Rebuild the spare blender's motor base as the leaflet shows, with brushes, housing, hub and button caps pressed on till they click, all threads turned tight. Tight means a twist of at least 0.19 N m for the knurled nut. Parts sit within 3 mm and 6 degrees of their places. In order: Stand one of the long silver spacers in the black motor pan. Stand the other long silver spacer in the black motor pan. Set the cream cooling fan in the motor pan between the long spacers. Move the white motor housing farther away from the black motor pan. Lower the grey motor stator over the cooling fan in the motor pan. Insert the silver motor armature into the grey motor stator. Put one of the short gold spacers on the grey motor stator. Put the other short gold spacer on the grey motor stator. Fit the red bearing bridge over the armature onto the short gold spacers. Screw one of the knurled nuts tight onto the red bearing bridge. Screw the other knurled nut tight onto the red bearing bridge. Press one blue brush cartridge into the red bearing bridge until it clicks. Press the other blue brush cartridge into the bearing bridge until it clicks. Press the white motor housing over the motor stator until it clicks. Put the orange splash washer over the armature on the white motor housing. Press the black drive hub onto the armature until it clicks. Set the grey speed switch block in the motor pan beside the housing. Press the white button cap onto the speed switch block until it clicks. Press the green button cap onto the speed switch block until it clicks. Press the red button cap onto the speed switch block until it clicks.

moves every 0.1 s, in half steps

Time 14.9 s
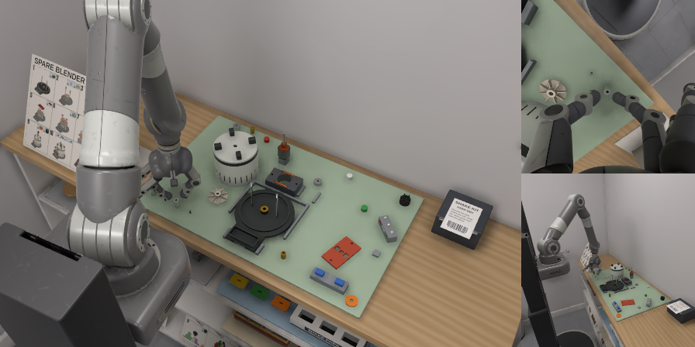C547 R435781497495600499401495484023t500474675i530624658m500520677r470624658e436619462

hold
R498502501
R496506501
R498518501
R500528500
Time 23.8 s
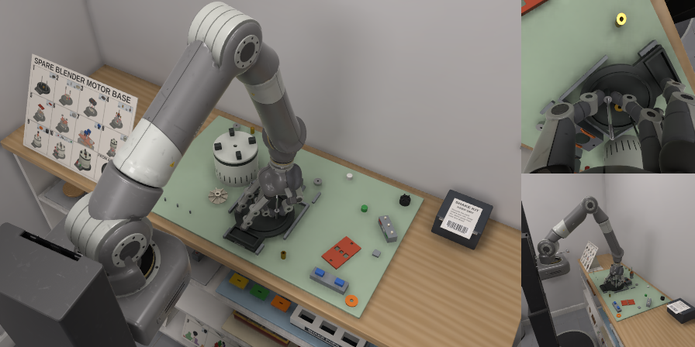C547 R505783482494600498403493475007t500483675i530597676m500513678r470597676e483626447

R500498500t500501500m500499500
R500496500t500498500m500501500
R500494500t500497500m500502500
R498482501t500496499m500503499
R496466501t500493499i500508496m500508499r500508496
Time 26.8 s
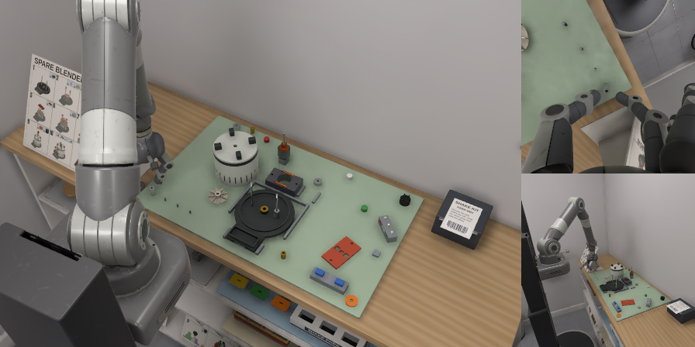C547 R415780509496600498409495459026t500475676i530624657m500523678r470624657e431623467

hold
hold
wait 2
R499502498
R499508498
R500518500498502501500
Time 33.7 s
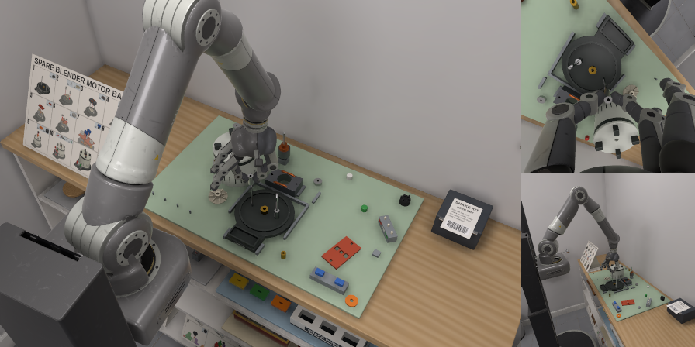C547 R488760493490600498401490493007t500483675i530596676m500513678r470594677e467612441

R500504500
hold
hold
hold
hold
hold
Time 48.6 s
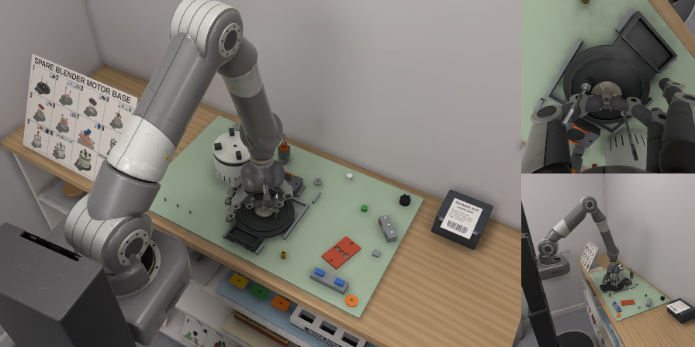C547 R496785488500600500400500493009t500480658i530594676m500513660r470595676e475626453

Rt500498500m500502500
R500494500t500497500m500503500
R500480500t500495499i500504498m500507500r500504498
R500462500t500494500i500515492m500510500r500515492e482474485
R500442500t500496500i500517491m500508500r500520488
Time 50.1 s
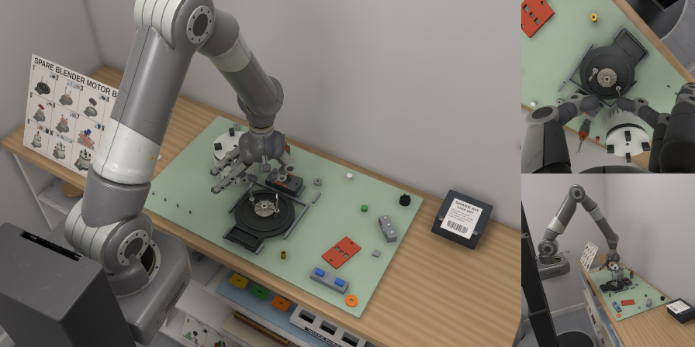C547 R496759488500600500400500493027t500474658i530622660m500524660r470624657e465609439

Ri500504496
Rt500498503i500503498m500502503r500499502
Rt500485513i500495504m500516513r500491508
Rt500461521i500483512m500541520r500478516
Rt500446516i500476516m500551515r500472518
Rt500452507i500476514m500544505r500481511
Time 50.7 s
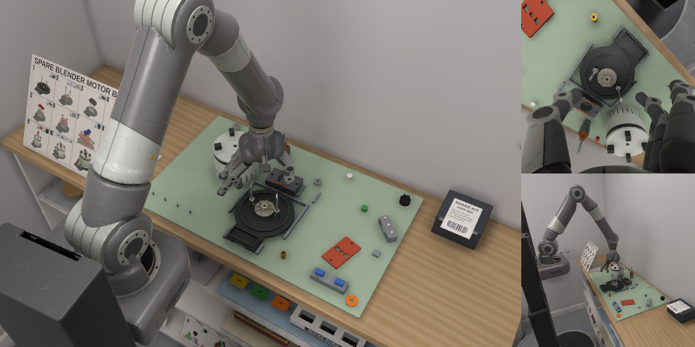C547 R496759488500600500400500493097t500441678i530608670m500561680r470603674e465610439

Rt500468498i500482508r500493503
Rt500483496i500490504m500514498
Rm500508498
Rr500505497
R496498508t500503499i500494500m500496499r500496497
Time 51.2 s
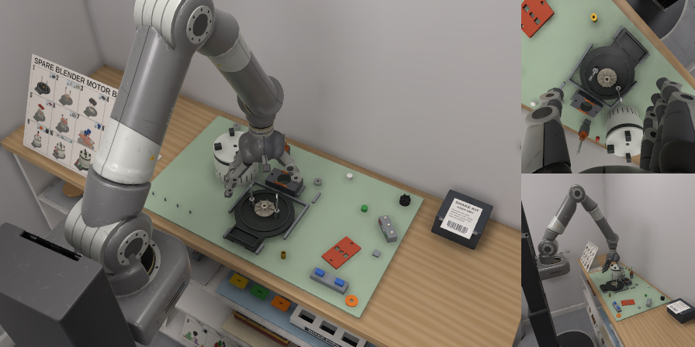C547 R496759488500600500400500493152t500408676i530591678m500589678r470589681e465610439

R491494521500502500500
R480492544500504500500t500505500i500495500m500495500r500497497
R466488570500504500500r500500498
R456486595500504500500t500502501r500502500
R450488608500506500500t500504502i500497501m500497501r500499501
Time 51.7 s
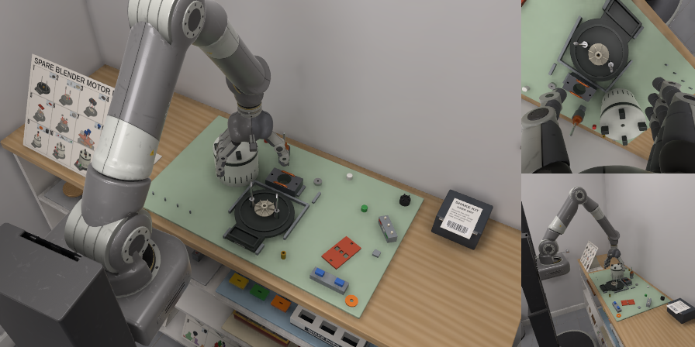C547 R489756503500600500400500496147t500414676i530584678m500584678r470585678e461612446

R450494608500506500500t500501500i500499500m500499500r500499500e469530556
R451502605500506500500t500503501i500498501m500498501r500497501
R458510590502506499500t500504501i500498501m500498501r500497501
R469520567502504499500t500499499i500501500m500502500r500500499
R481524541i500502499m500502499
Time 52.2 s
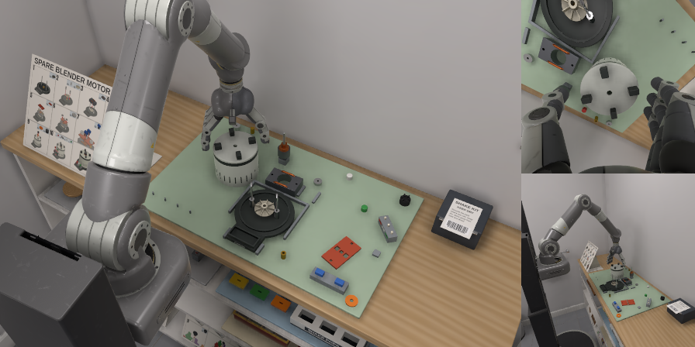C547 R477759529500600499400500502142t500417677i530582679m500582679r470583679e454621460

R492524520i500502499
R498518507503502501500t500498499
hold
hold
hold
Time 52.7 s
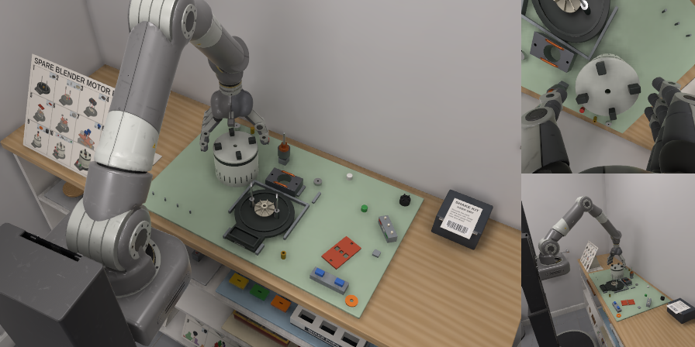C547 R476762531500600500400500503146t500415676i530584678m500583678r470584678e455624463

hold
hold
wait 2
R498504501
R498508501
R499514498
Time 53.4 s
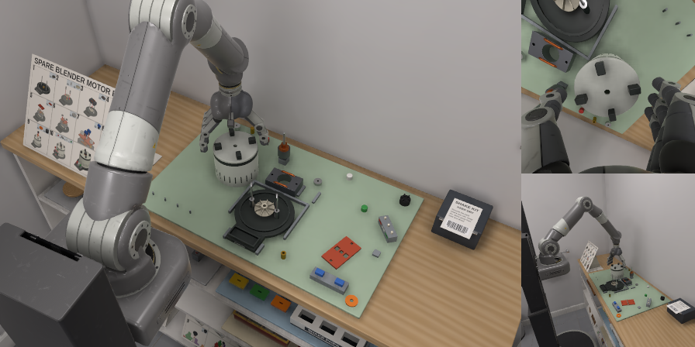C547 R476763531500600500400500503146t500414676i530584678m500583678r470584678e455624463

R499520498
R500530500
R501536502499498498500
R500532500
R500522500500500500500
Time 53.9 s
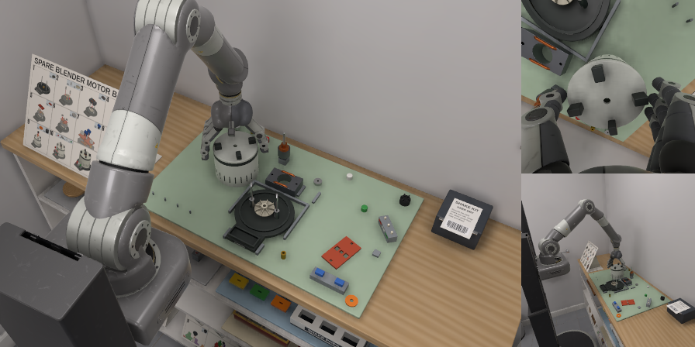C547 R476770531500600500400500502146t500414676i530584678m500583678r470584678e456629467

hold
R502502499
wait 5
Rt500505500i500495500m500495500r500494500
hold
Rt500505500i500496500m500495500r500495500
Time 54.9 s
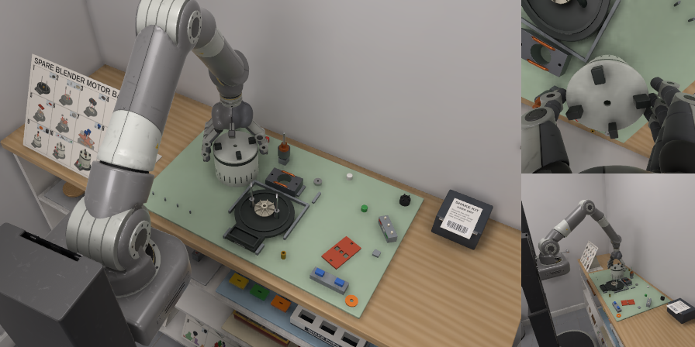C547 R476772531500600500400500502138t500418676i530580678m500579678r470579678e456630467

Ri500496500m500495500r500495500
Rt500502500i500496500m500495500r500495500
Rt500502500i500496500m500495500r500495500
Rt500503500i500496500m500495500r500495500
Rt500503500i500496500m500495500r500495500
Rt500504500i500496500m500501500r500495500
Rt500499500i500496500m500501500r500495500
Ri500496500r500494500
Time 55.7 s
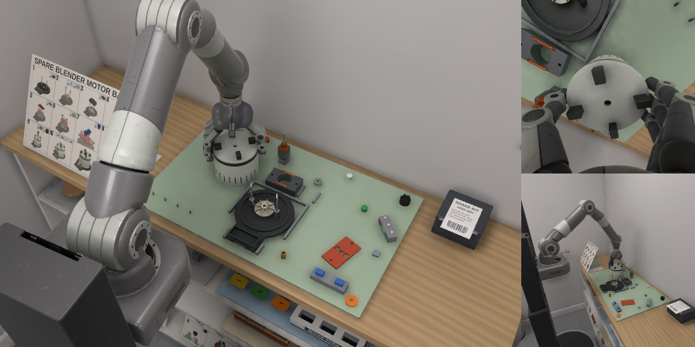C547 R476772531500600500400500502128t500422676i530570678m500574678r470567678e456630467

Ri500496500r500494500
Ri500496500r500499500
Ri500496500
Ri500500499
Rt500512501i500497500m500495501r500494501
R500500500t500522502i500492501m500490502r500489501
Rt500528502i500487502m500487502r500485501
Ri500486501m500486501
Rt500524501m500485501r500483500
hold
Ri500486501
hold
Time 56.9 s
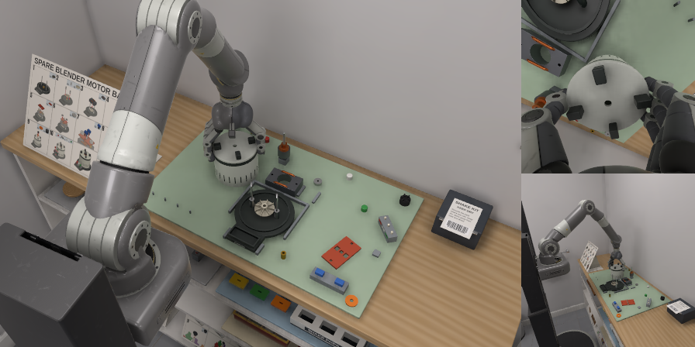C547 R476772531500600500400500502123t500426676i530566678m500572678r470565678e456630467

R500496500
R500492500
R492482503
R479472508
R458470518
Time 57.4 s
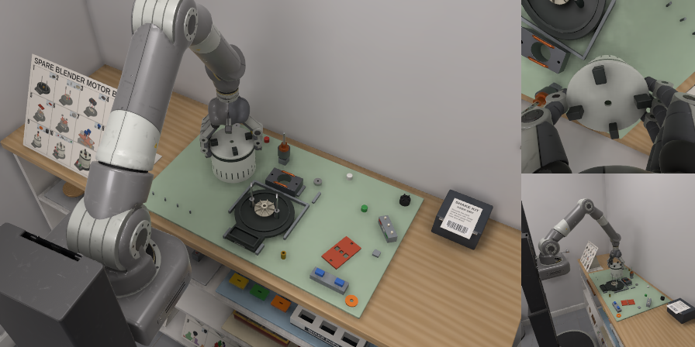C547 R473767532500600500400500502123t500426675i530566678m500572678r470565678e455628466

R435478526
R429490528
R441506524
R461518514e475514518
R481520507
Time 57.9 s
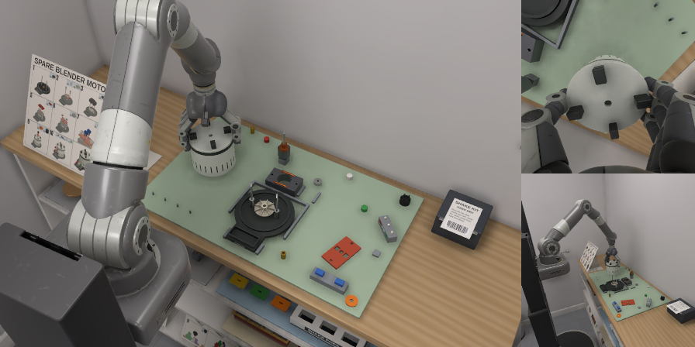C547 R458768538500600500400500502123t500426675i530566678m500572678r470565678e446629469

R494514502
hold
hold
R500498500
hold
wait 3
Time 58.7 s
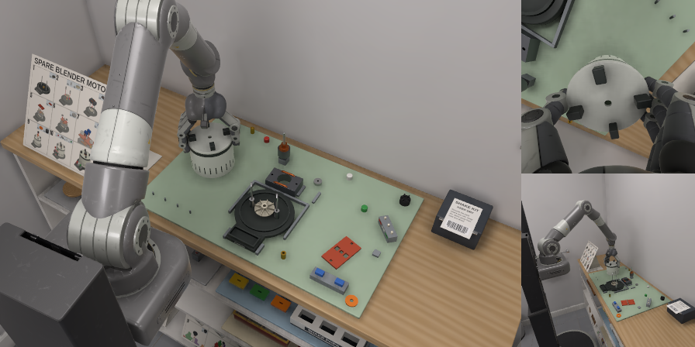C547 R458769538500600500400500502123t500426675i530566678m500572678r470565678e446630470

R500500500
R500502500
R500504500
R499506498
R499506498
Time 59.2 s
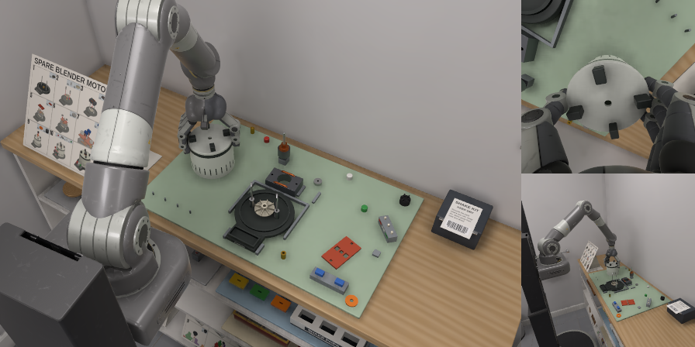C547 R458771538500600500400500502123t500426675i530566678m500572678r470565678e446630471

R499506498
R500504500
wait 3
Rt500512502i500493501m500493501r500492501
Rt500501500i500500501m500500501r500500501
Rt500499500i500501500m500502500r500502500
Rt500497500i500502500m500502500r500502500
Rt500497500i500503500m500503500r500503500
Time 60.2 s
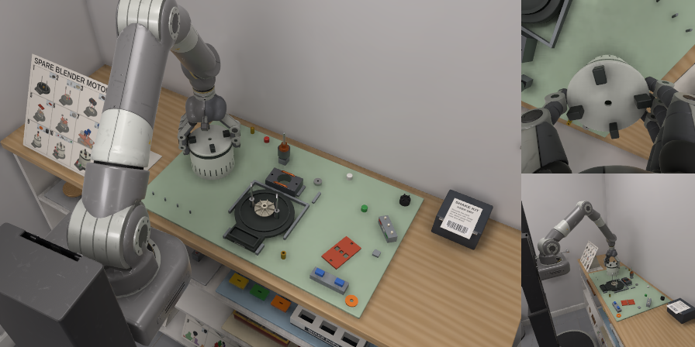C547 R458772538500600500400500502128t500423675i530568678m500574678r470567678e446631471

Rt500493500i500510500m500507500r500511500
Rt500492501i500512500m500508500r500514500
Rt500495501m500504500
Rt500499501
Rt500501500r500501500
hold
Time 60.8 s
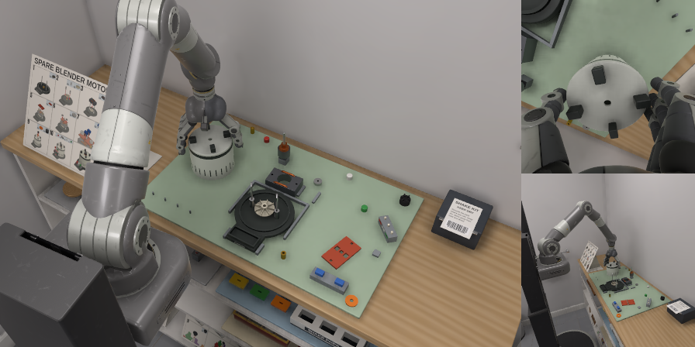C547 R458772538500600500400500502142t500417676i530581678m500582678r470582678e446631471

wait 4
R500498500
hold
R500494500
R502484499
R502474499
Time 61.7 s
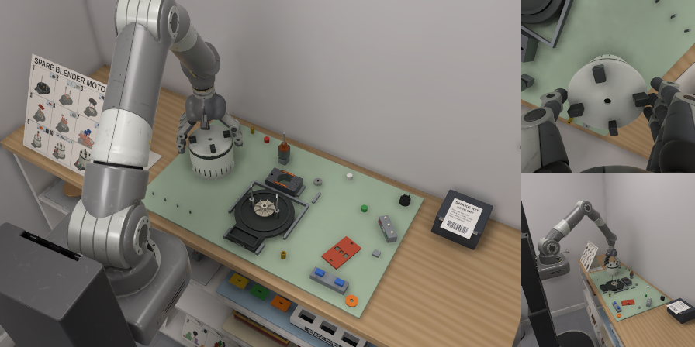C547 R458770539500600500400500502142t500416676i530581678m500582678r470582678e446630470

R500472500
R500474500
R500486500
R500496500
hold
hold
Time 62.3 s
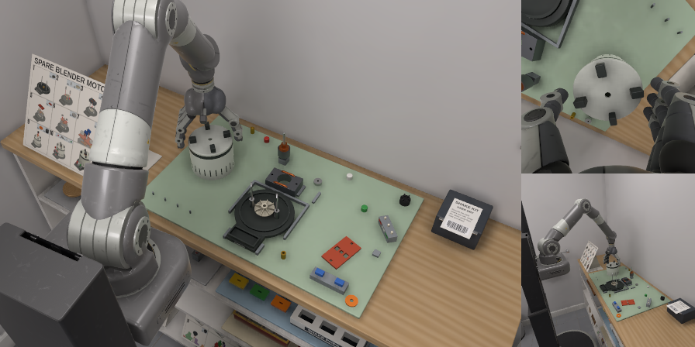C547 R458765538500600500400500502142t500416676i530581678m500582678r470582678e446627468

Ri500503499r500502499
Rt500497500i500514496m500502500r500514496
Rt500494500i500527490m500506500r500527490
Rt500492500i500529487m500508500r500530487
Ri500528484m500506500r500528484
Ri500519488r500518488
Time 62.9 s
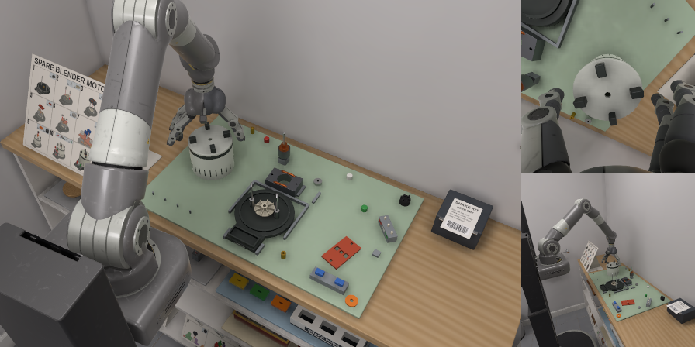C547 R458765538500600500400500502152t500409676i530613665m500590678r470614665e446627468

Rt500499500i500511491r500510492
hold
Ri500502498
R502490499500502500500t500509500i500504497m500492500
R504474499500504500500t500513500m500488500
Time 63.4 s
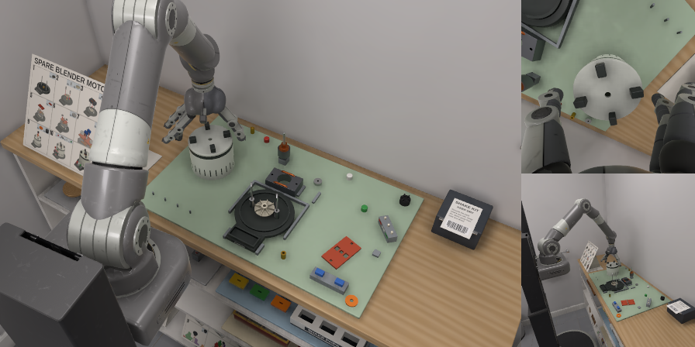C547 R458765538500600500400500503152t500408676i530621660m500590678r470624657e445627468

R518458491500508500500t500512500m500489500
R540446481498514501500t500509499m500489499
R570448470496518501500t500507500m500489500
R596464458494524500500t500506500m500489500
R612488452494526500500t500506500m500495500
